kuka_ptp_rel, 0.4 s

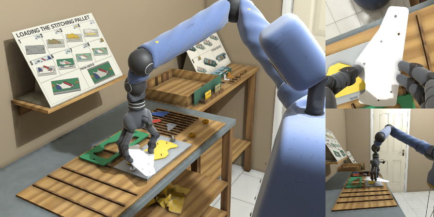R joints 127 33 -122 117 -67 22 104, 681 -155 86, 0 1 -100, 41 91 1, 72, tips 0 -48 177, 15 47 178, -15 47 178. Torso joints 476. Base. Camera -132 906 826, 51 -77 -39, -84 -54 -3

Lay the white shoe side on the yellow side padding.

PTP_REL {A1 -0.30, A2 6.47, A3 -0.52, A4 -0.63, A5 -3.81, A6 -1.48, A7 30.34}
GRIP(57.4)
SET_torso({t1 1.4})
